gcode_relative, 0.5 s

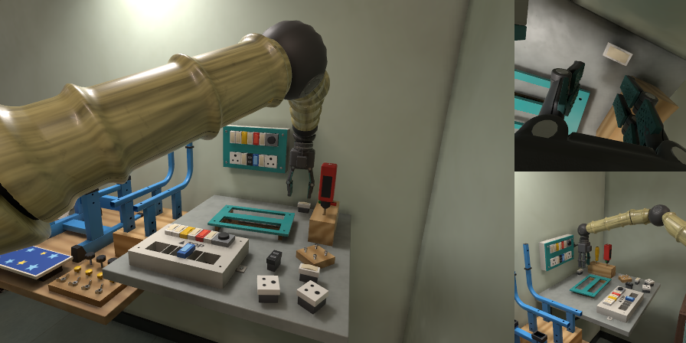R 970 -261 94, -1 1 -100, 30 -95 -1, 54. Base. Camera 104 -576 394, 84 48 -25, 50 -87 3

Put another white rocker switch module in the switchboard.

G91 G1 X24.3 Y-4.1 Z-13.9 A-0.1 B-0.3 C-5.8 S54.2
